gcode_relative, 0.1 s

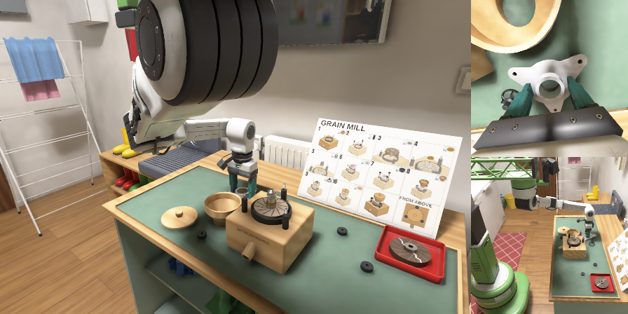R 800 286 47, 0 0 -100, 1 100 0, 68. Camera 149 -194 516, 73 57 -38, 61 -79 -3

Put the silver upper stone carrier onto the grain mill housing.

G91 G1 X-0.2 Y0.0 Z-0.4 A0.0 B0.0 C0.0 S43.1
